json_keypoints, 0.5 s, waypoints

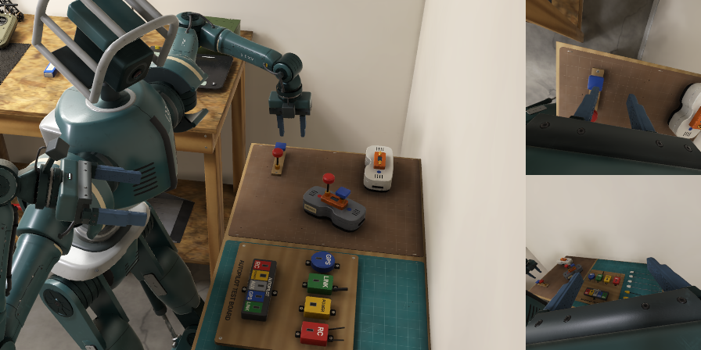R 261 -279 461, 79 54 -29, 58 -81 8, 110. L 242 512 95, 7 9 -99, 97 23 8, 48. Base. Camera 774 -985 1162, -30 73 -61, 92 39 1
{"right": {"points": [165.6, -343.8, 495.8, 222.9, -226.6, 455.7, 298.3, -332.0, 466.2]}, "left": {"points": [234.3, 502.2, 214.5, 275.3, 520.2, 98.1, 209.2, 504.7, 92.4]}, "base": [0.0, 0.0, 0.000]}

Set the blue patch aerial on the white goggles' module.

{"right": {"points": [165.7, -343.8, 495.9, 222.9, -226.6, 455.7, 298.4, -331.9, 466.2]}, "left": {"points": [210.7, 507.2, 196.8, 244.4, 515.4, 76.9, 178.0, 500.0, 76.6]}, "base": [0.0, -0.1, 0.000]}
